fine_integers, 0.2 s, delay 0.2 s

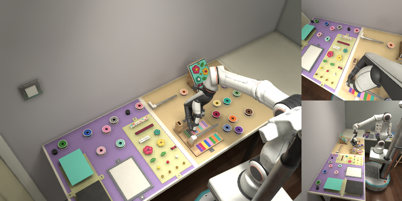R 406 155 931, -63 34 -70, 77 19 -61, 0, tips 22 55 177, 24 76 179, 8 62 105, -14 57 94, -30 55 85. Base. Camera -270 696 2147, 58 -27 -77, -43 -90 0
40616,15465,93054,-16088,-17206,2521,0,2158,5543,17702,2353,7606,17855,848,6219,10530,-1392,5694,9371,-3049,5530,8482,0,0,0

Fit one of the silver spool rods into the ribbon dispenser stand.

38882,15993,93476,-15518,-19758,443,0,2245,7397,17122,2636,5778,17275,848,6220,10017,-1391,5693,8958,-2935,5629,8068,0,2,0
